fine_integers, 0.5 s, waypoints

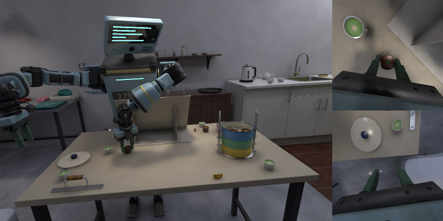R 561 -398 985, -2 14 -99, 99 14 0, 50. L 429 -11 847, -13 -6 -99, -51 86 1, 40. Base. Camera 1258 163 1287, -96 5 -29, 6 100 -5
56099,-39832,98535,-19908,-22868,-1338,4951,42913,-1088,84671,7865,-28938,402,3969,0,0,0

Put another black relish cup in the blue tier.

56100,-39829,98535,-19907,-22868,-1339,4951,43056,-830,87015,7866,-28946,410,3548,-6,2,0
